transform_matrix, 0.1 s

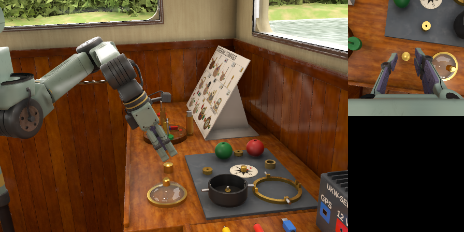R 610 -107 891, 43 0 -90, 0 -100 0, 42. Base. Camera 437 -937 1266, 22 92 -32, 97 -25 -4
matrix: 0.902 -0.004 0.432 0.610 -0.004 -1.000 -0.001 -0.107 0.432 -0.001 -0.902 0.891; gripper: 0.042
base: 0.000 0.000 0.000

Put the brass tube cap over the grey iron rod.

matrix: 0.902 -0.004 0.432 0.610 -0.004 -1.000 0.000 -0.107 0.432 -0.001 -0.902 0.884
